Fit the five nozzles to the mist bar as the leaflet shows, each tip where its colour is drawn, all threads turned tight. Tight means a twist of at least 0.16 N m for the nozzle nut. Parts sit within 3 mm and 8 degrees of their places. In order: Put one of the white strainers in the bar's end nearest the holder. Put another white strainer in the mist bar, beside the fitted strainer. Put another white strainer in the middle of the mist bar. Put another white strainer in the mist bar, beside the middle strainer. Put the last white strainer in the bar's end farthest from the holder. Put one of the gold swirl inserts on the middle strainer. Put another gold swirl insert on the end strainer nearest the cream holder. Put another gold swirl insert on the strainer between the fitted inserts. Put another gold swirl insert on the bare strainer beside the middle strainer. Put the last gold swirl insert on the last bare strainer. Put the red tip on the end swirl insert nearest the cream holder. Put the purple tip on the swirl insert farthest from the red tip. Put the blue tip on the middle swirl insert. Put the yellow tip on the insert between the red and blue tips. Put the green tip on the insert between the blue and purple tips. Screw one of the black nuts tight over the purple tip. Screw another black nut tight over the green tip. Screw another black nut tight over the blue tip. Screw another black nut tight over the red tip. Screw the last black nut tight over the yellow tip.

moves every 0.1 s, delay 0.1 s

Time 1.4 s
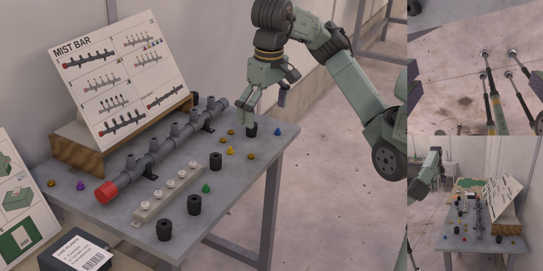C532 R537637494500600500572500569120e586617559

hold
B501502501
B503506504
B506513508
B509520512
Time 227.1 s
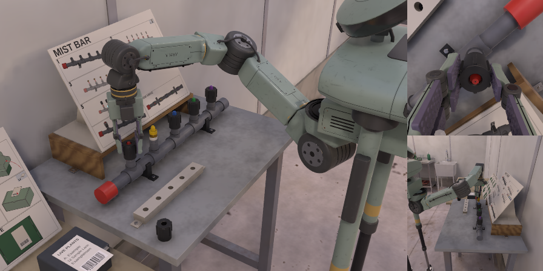C532 R453667508500600500401500484035e524625561

R499502499499552500500e500500500
R499502499499534500500
R499502499499514500500
hold
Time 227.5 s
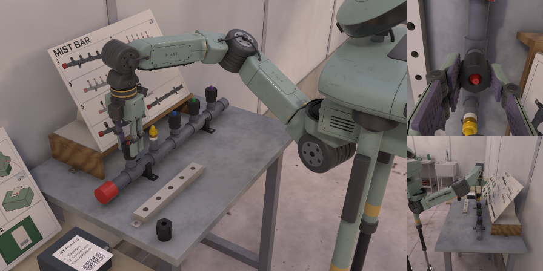C532 R453667508500600500414500550035e524623560

hold
R499502499500500500511
hold
hold
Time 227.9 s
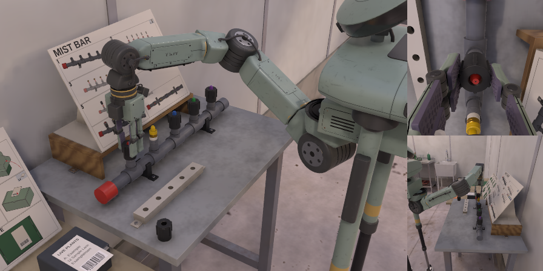C532 R453667508500600501415500552035e524623560

R500500500499500500500
R501499500499496500500
R500500500500478500500
R500500500500457500500e493516504
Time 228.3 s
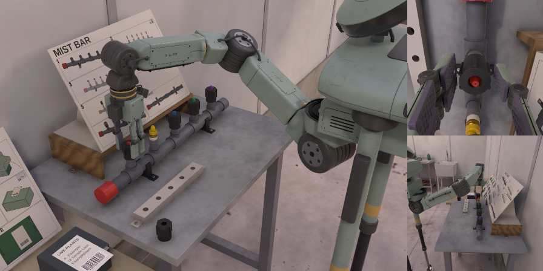C532 R453668507500600500414500551046e524623560

R500500500500446500500
R500501500500445500500
R500500499500443500500
R500500499500443500500
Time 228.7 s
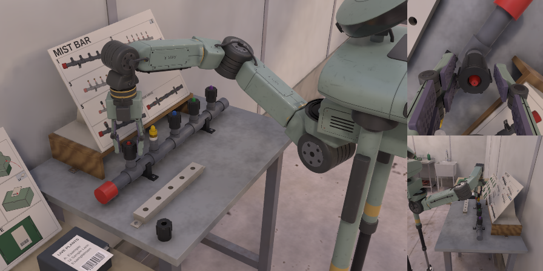C532 R453668508500600500401500486046e521630562

R500500500500444500500
R500500501500445500500e497507501
R500500500500445500500e499502500
R500500500500443501500
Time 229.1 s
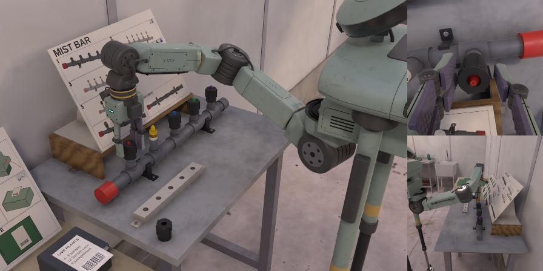C532 R453668507500600500442500418046e519634562

R500500500500444501500e500501500
R500501500500444500500e501498500
R500500500500444500500
R500500500500443500500e500497499
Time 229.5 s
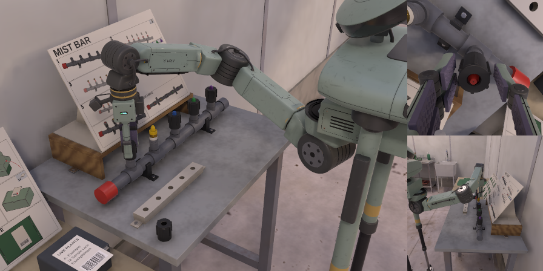C532 R453668507500600500519500402046e519634562

R499501500500444500500
R500500500500444500500e499500499
R500500500500445500500e502497500
R500500500500444501500
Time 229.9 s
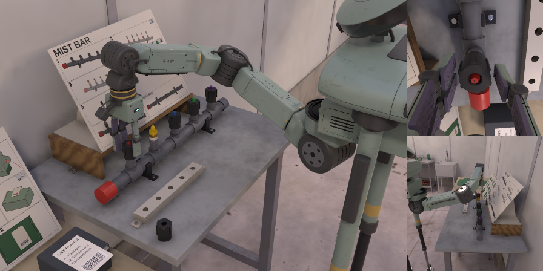C532 R453668507500600500584500446046e519635562

R500499500500443501500e498503500
R500500500500444500500e500497499
R500500500500445500500
R500500500500443500500e500500500
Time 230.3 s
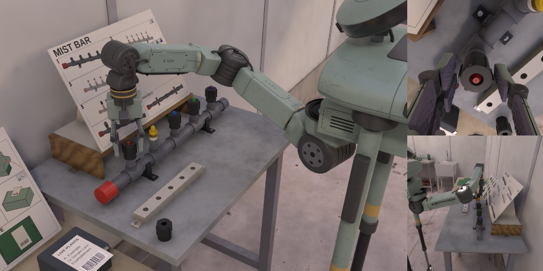C532 R453668507500600500597500523046e519635562

R500500500500444500500e501498500
R500500500501445500500
R500500500500445500500e502497500
R500501500500448500500
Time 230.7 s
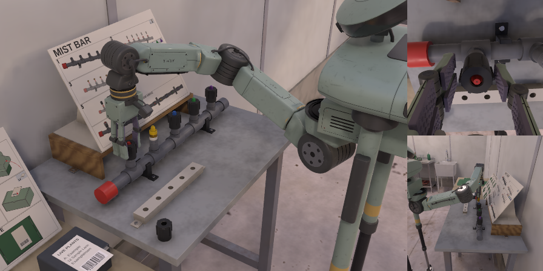C532 R453668507500600500550500586046e519635562

R500500501500467500500
R500500500500486500500
hold
R500500499
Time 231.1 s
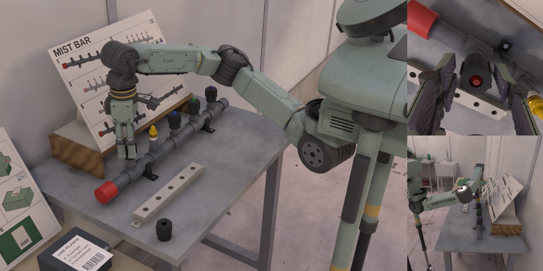C532 R453668508500600500503500600046e519635562

hold
hold
R500500500500500500484
hold
hold
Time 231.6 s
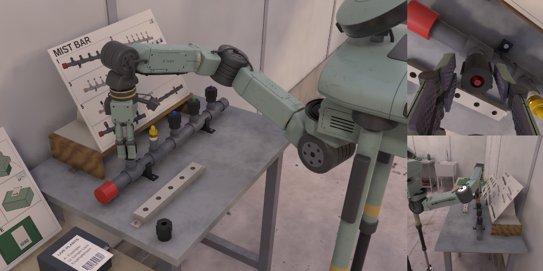C532 R453668507500600500503500600045e519635562

hold
hold
R500500499
R500500499500512500493
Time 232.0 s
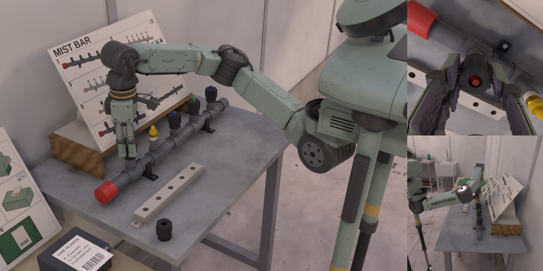C532 R453668508500600500503500600035e519635562

R500500499500533500504
R500500499500549500500e508486500
R501500499500556500500
R501500499500556500500
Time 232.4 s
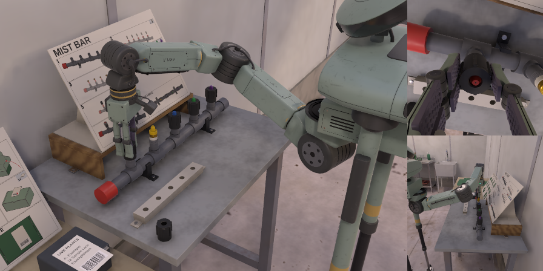C532 R453668508500600500542500591035e520632562

R501500499500556500500
R501500499500556500500
R501500499500557500500e503494499
R500500499500556500500e501498500
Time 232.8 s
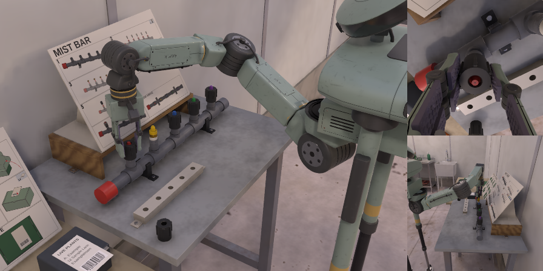C532 R453668508500600500594500534035e523626561

R500500499500556500500e498504501
R500500499500556500500
R500500499500557500500e500501500
R500500499500556500500e500500500
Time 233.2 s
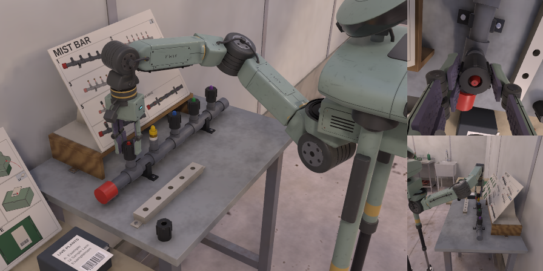C532 R453668508500600500590500456035e523626561

R500500499500556500500e500500500
R500500499500557500500e500500500
R499500499500556500500
R499500499500555500500e499501500
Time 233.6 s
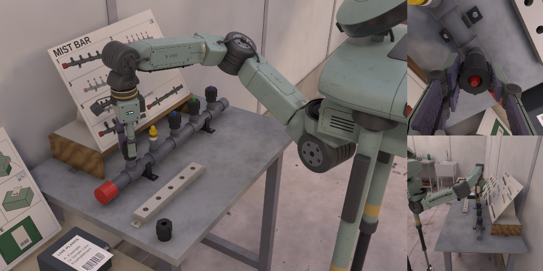C532 R453668508500600500530500405035e523626561

R499500499500555500500
R499500500500555500500e499502500
R499500500500556500500e500501500
R499500500500556500500e498505501
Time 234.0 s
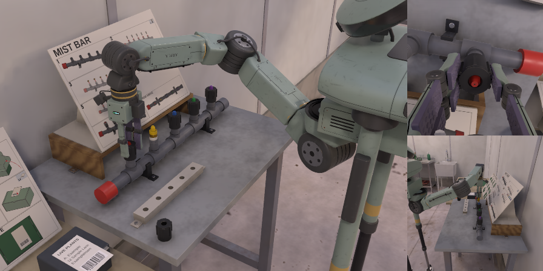C532 R453668508500600500453500412035e524625561

R500500500500556500500e500500500
R500500500500557500500e500499500
R500500500500556500500e500500500
R500500500500555500500
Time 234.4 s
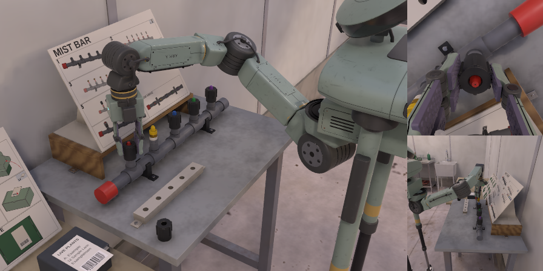C532 R453668508500600500402500482035e523626561

R500500500500555500500
R500500500500544500500
R500500500500522500500e502496499
R500500500500507500500
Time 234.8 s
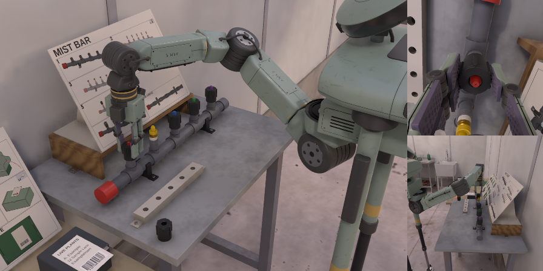C532 R453668508500600500410500544035e525622560

hold
hold
R500500500500500500511
hold
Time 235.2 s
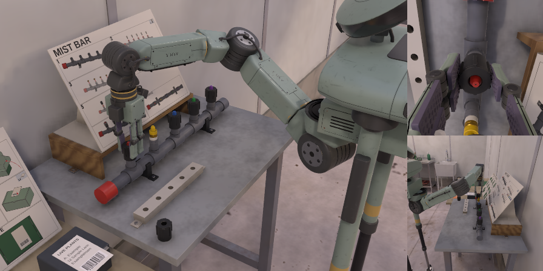C532 R453668508500600500413500550035e525622560

hold
hold
R500500500500488500500
R501500500500466500500
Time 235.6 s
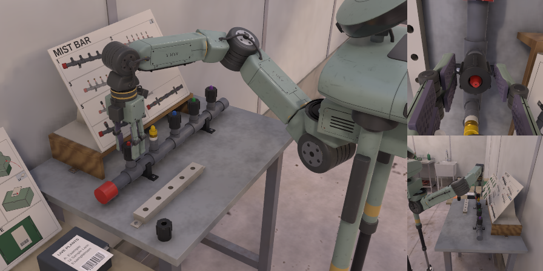C532 R453668508500600500413500550046e525622560

R501500501500450500500
R500501501500445500500
R500500500501445500500
R500500500500443500500
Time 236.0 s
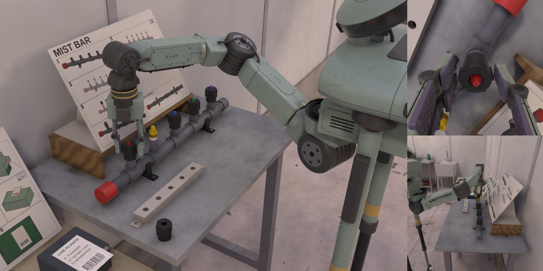C532 R453668508500600500400500492046e523627562

R500500500500443500500e492517502
R500500500500444500500
R500501499500444500500
R500501500500445500500e498503500
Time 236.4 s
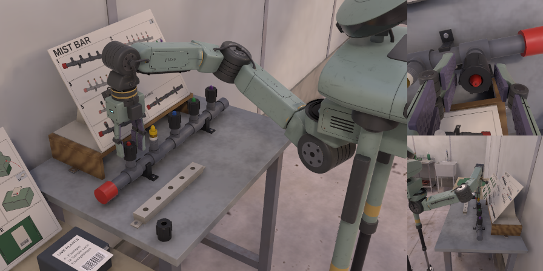C532 R453668508500600500438500421046e520633563

R500500500500444500500
R500499501501443500500e499502500
R500500500500444500500e502497500
R500500500500444500500
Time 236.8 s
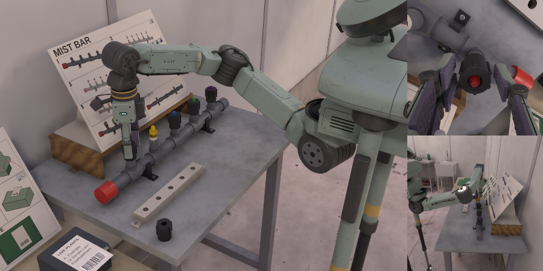C532 R453668508500600500513500401046e519635563

R500500500500444500500
R500500500500443500500e501500501
R500501500500444500500
R500499500500443501500e501497500
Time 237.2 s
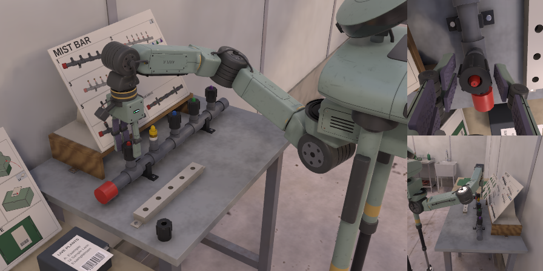C532 R453669508500600500580500440046e519636563

R500500500500444500500e502496500
R500500500500444500500
R500500500500443500500e501498500
R500501500500444500500e501498500
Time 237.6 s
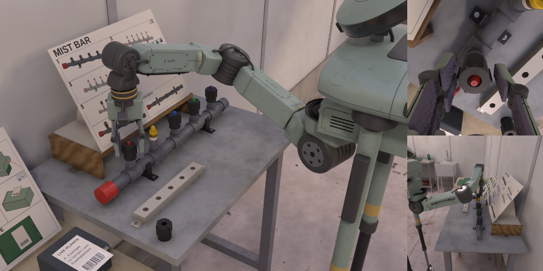C532 R453668508500600500599500517046e519635563

R500500500500445500500
R500500500500443500500e500501500
R500500500500444500500e501498500
R500499500500445500500
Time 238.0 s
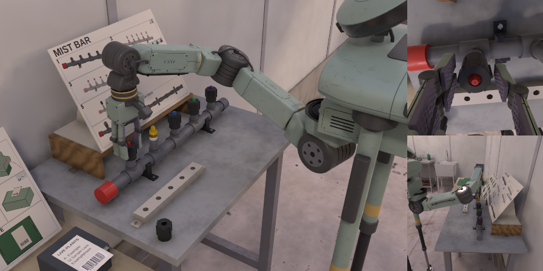C532 R453669508500600500555500583046e519635563

R500500500500456500500e499501500
R499501500500478500500
R500500500
hold
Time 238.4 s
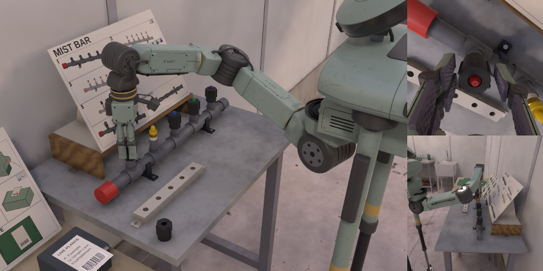C532 R453668508500600500500500600046e519635563

R500500500500500500500
hold
hold
R500500500500500500484
hold
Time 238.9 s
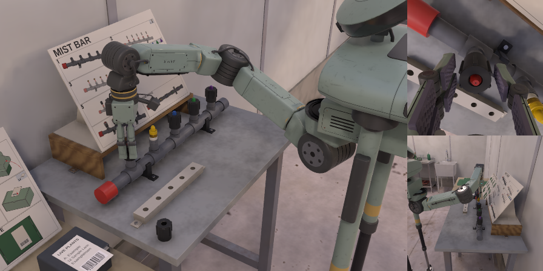C532 R453668508500600500499500600046e519635563

hold
hold
hold
hold
R500500500500512500493
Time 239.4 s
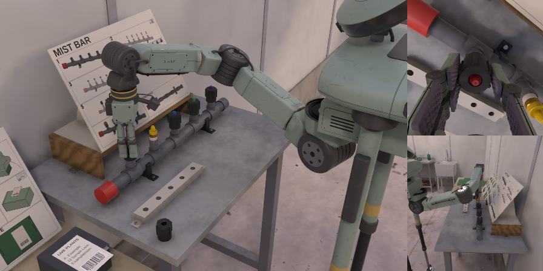C532 R453668508500600500499500600035e519635563

R500500500500534500504
R500500500501549500500
R500500500501555500500
R500500500500555500500
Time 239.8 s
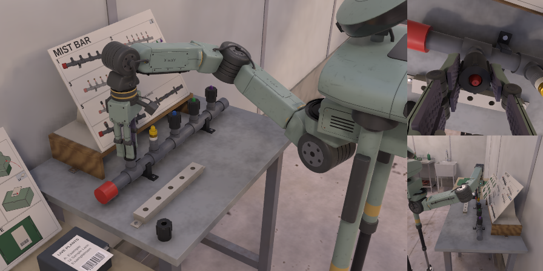C532 R453668508500600500539500592035e520632563

R500500500500556500500
R500500500500556500500
R500500500500557500500e503493498
R500500501500556500500
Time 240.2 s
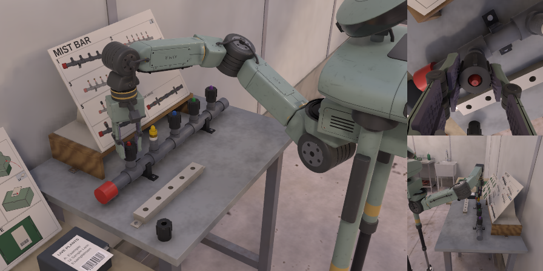C532 R453668508500600500593500536035e523626562

R500500501500556500500e500501500
R500500500500556500500e499501500
R500500500500557500500e498505501
R500500500500557500500e500500500
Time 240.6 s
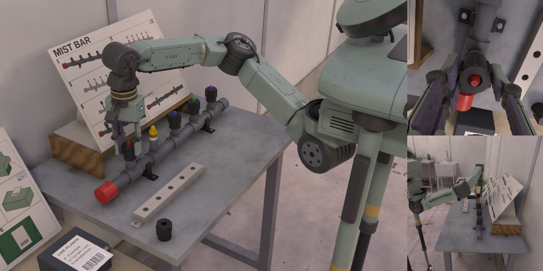C532 R453669508500600500591500459035e523626561

R500500501500556500500e500500500
R500500500500556500500e500501501
R500500500500555500500
R500500500500556500500e500500500
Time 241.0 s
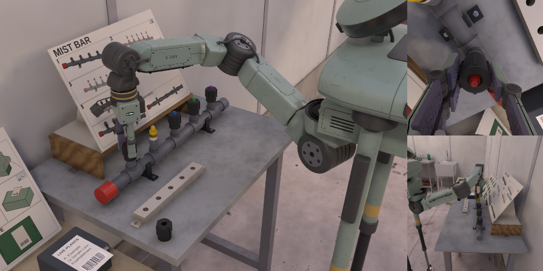C532 R453669508500600500532500405035e523626562

R500500500500557500500
R500500500500556500500e499503501
R500500500500557500500e500501501
R500500500500556500500e499505502
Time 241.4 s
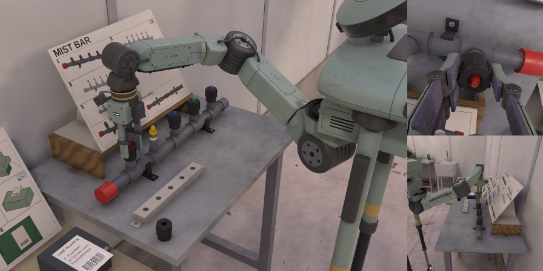C532 R453669508500600500454500411035e524625561

R500500500500557500500e501501501
R500500500500555500500e501500500
R500500500500557500500e501500501
R500500500500557500500
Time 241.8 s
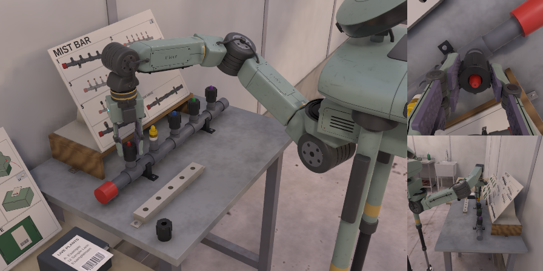C532 R453669508500600501404500471035e523626561

R500501500500556501500
R500500500500544501500
R500500500500523500500
R500500500500507500500
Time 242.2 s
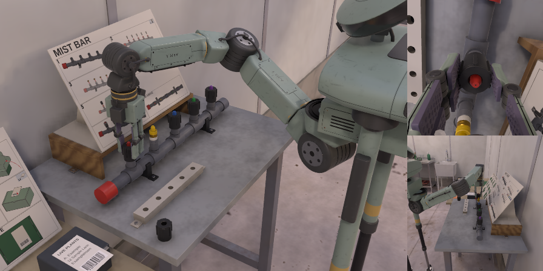C532 R453669508500600500410500544035e525622560

hold
hold
R500500500500500500511
hold
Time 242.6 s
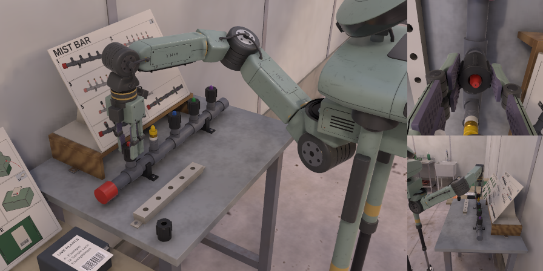C532 R453669508500600500413500550035e525621560

hold
hold
hold
hold
R500500500500488500500e497507502
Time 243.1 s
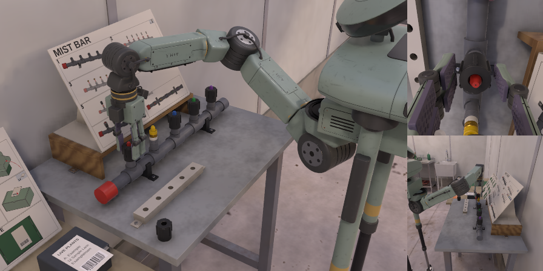C532 R453669508500600500413500550046e525621560

R500500500500468500500
R499500500500453500500
R499500500500449500500
R500500500500447500500
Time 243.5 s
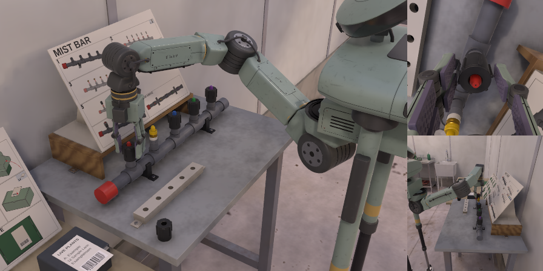C532 R453669508500600500401500513046e524625561

R500501500500448500500
R500501499500446500500
R500500499500447500500e492516501
R500500500501447500500
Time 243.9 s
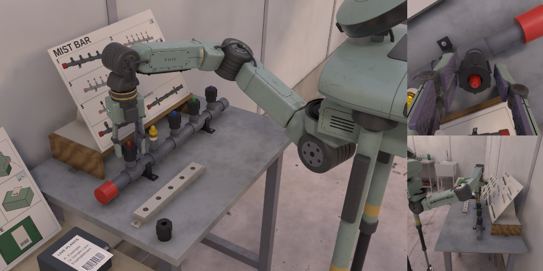C532 R453669508500600500419500441046e521631563

R500500501501447500500e497508501
R500500500500446500500e501499500
R500500500500447500500
R500500500500447500500e500500500
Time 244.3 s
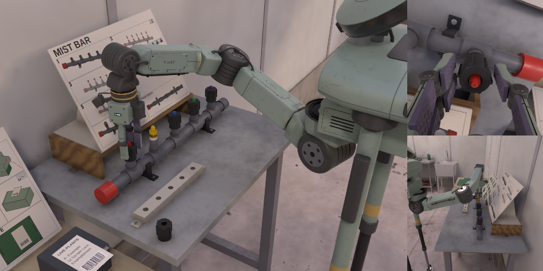C532 R453669508500600500482500402046e519635563

R500500500500446500500e501498500
R500500500500447500500
R500500500500447500500e499502500
R500500500500448500500e501497500
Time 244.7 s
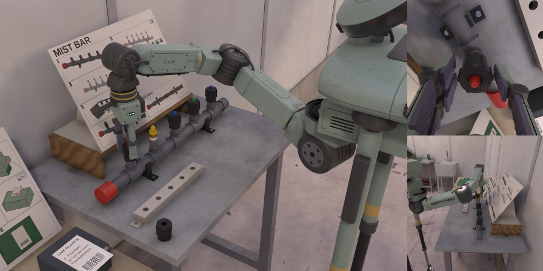C532 R453669508500600500555500417046e519635563

R501500500500447500500
R500500500500446500500e500500500
R499501500500447500500e501496499
R500500500501447500500
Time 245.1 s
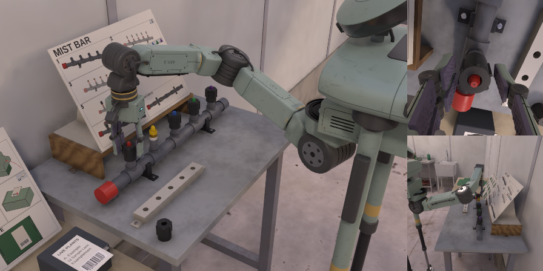C532 R453669508500600500597500478046e519635563

R501499500500448500500e499502500
R500500500500458500500e502496500
R500500501500479500500
R500500500
